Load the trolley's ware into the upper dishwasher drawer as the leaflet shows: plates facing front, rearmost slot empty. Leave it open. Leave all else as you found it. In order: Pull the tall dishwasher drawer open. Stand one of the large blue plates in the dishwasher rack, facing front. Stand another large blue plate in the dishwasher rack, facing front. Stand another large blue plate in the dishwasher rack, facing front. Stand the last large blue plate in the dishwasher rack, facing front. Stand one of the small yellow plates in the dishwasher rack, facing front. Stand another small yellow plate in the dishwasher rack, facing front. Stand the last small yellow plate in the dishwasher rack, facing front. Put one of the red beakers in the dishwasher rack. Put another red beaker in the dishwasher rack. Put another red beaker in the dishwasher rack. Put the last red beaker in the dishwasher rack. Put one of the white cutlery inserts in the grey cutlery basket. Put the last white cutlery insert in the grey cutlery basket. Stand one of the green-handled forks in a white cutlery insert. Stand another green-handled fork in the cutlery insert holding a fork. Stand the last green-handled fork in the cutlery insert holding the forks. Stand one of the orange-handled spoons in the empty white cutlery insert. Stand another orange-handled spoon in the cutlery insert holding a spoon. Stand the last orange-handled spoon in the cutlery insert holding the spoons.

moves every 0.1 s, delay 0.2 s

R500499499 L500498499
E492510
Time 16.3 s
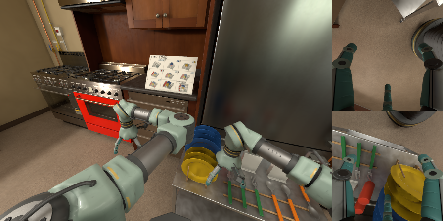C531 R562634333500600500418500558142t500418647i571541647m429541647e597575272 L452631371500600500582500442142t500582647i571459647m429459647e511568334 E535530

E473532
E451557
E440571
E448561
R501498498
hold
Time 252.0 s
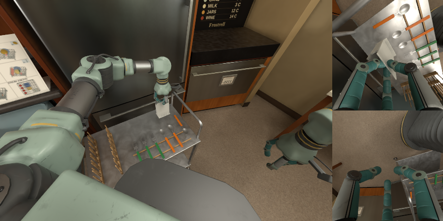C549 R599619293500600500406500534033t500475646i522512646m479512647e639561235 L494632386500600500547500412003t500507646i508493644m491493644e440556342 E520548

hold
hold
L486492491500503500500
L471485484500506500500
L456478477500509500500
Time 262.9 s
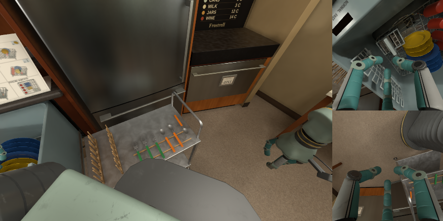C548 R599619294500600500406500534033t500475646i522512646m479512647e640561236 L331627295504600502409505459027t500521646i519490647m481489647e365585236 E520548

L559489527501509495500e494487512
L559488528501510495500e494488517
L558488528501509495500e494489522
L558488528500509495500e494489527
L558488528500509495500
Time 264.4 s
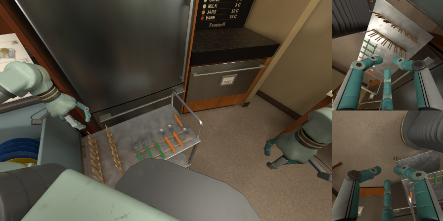C549 R599619293500600500406500534033t500475646i522512646m479512647e640561236 L410611332525597495403525502027t500521646i519489647m481489647e361562274 E520548

L557487527500510495500
L558488527501510495500e530464553
L557488526501509495500
L548489523501507496500
L537491517500506497500
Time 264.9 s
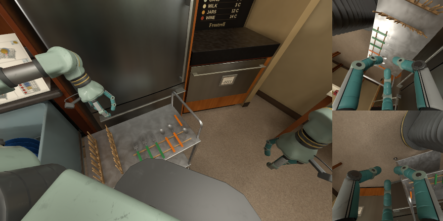C549 R599619293500600500406500534033t500475646i522512646m479512647e640561235 L436606345530595491407532516027t500521646i519489647m481489647e370547298 E520548

L521495509
L509496503
L501498499501500499500
hold
hold
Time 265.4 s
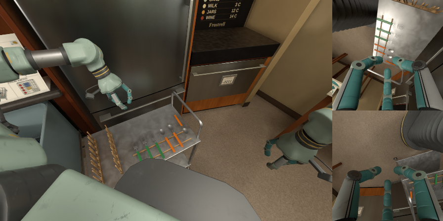C549 R599619293500600500406500534033t500475646i522512646m479512647e640561235 L451604352533594488409535524027t500521646i519489647m481489647e380540310 E520548

hold
hold
L500499499
hold
L499499499
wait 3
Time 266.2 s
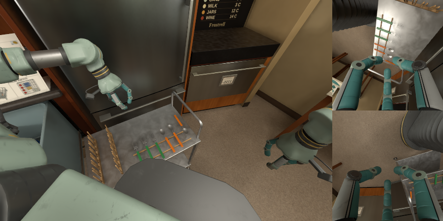C549 R599619293500600500406500534033t500475646i522512646m479512647e640561235 L451604352534593489410535524027t500521646i519489647m481489647e380540310 E520548

hold
B499501506
B498503515
B497506528
B496509539
B495511550
B493513559
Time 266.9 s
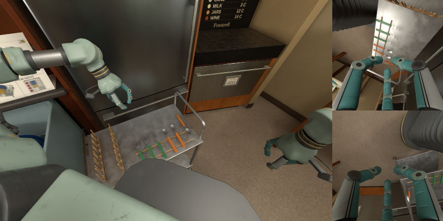C549 R599619293499600500406499534033t500475646i522512646m479512647e639561235 L450603352533594489410535524027t500521646i519489647m481489647e379540310 E520548

B492515567
B491516574
B491517579
B490517583
B490518585
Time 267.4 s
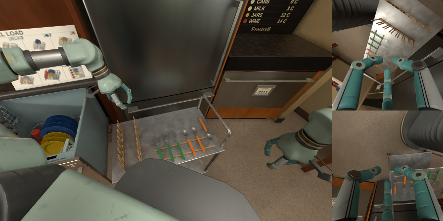C549 R599619293500600500406500534033t500475646i522512646m479512647e640561235 L450604352534594489410535524027t500521646i519489647m481489647e379540309 E520548

B490518586
B490518584
B490517580
B491516575
B492515569
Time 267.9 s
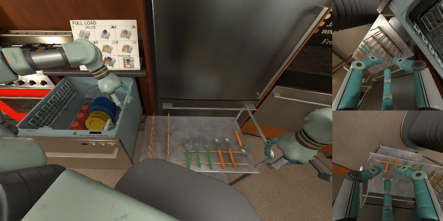C549 R599619293500600500406500534033t500475646i522512646m479512647e640561235 L451604352534593489410536524027t500521646i519489647m481489647e380540309 E520548

B493513562
B494511553
B495509542
B497507531
B498505519
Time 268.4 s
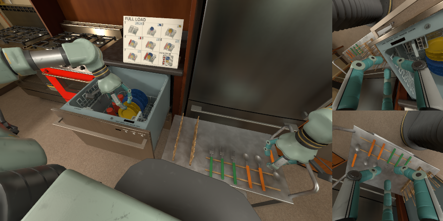C549 R599619293500600500406500534033t500475646i522512646m479512647e640561235 L451604352534593489410536524027t500521646i519489647m481489647e380540310 E520548

hold
hold
hold
hold
hold
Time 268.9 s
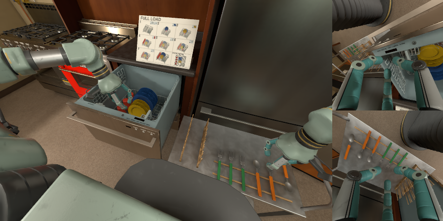C549 R599619293500600500406500534033t500475646i522512646m479512647e640561235 L451604352534593489410536524027t500521646i519489647m481489647e380540310 E520548

hold
R488508504 L516494497499502498500
R477517510 L533490495499504496500
R464528516 L552485493498507494500
R459532519 L559483492497507493500
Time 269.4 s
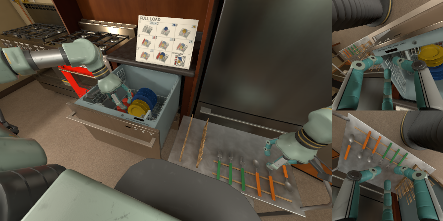C549 R599619293500600500406500534033t500475646i522512646m479512647e640561236 L452603352534593489410536525027t500521646i519490647m481489647e380540310 E520548

R456534520 L563482491497508493500e537485530
R455535520 L563481490497508493500e539486529
R459539518 L563481490497508492500e541488528
R465545515 L563481490497508492500e543492527
R475551510 L563482491497508492500e544494525
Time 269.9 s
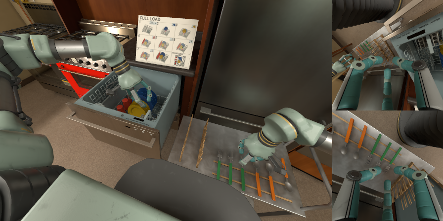C549 R581634302500600500406500534033t500475646i522512646m479512647e631572253 L477597348541589481417545533027t500521646i519489647m481489647e394534322 E520548

R484556506 L563482490497508492500e547496524
R493558502 L564482490497508492500e548498522
R498558500 L564484489497507492500e550501521
R500549499 L563492486498507493500e549510520
R500537499 L559501483498506493500e545518518
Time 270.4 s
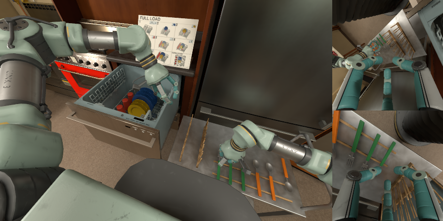C549 R569657307500600500406500534033t500475646i522512646m479512647e622588260 L506588344548583471428556540027t500521646i519489647m481489647e413530332 E520548

R500521499 L548510482498505495500e540522515
L535513485499503496500e529517510
L519510490e516510505
L508504495e507505502
Le503504501
